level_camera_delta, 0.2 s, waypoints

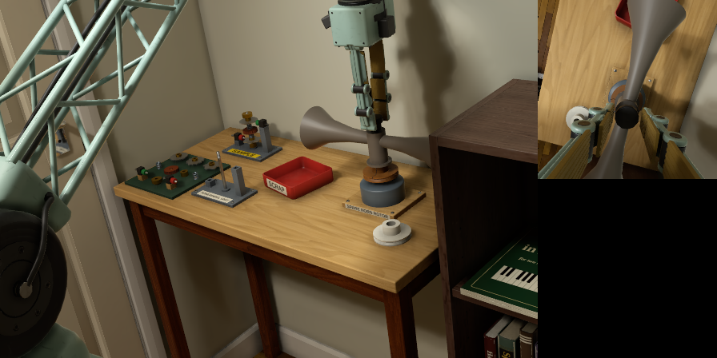R 123 586 1510, 0 100 0, 59 0 81, 43. Camera 794, -7 42 91, 99 17 0

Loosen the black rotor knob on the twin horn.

R500501500500499500486
